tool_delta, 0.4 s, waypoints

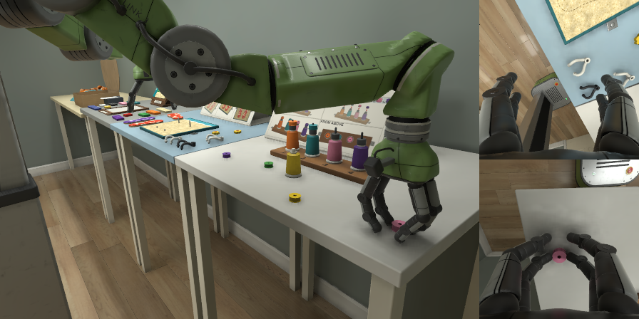R 243 282 460, 0 100 0, -60 0 80, 22, tips 19 -19 147, 18 20 147, -18 19 147, -18 -19 147. L -310 161 1097, 0 100 0, 99 0 14, 126, tips 18 74 147, 18 -74 147, -18 -74 147, -18 74 147. Base. Camera 297, -2 32 95, 100 5 0

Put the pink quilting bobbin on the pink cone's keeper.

R499501494500500500478t500511495i500484493m500484493r500517493 L500500500 B500500500
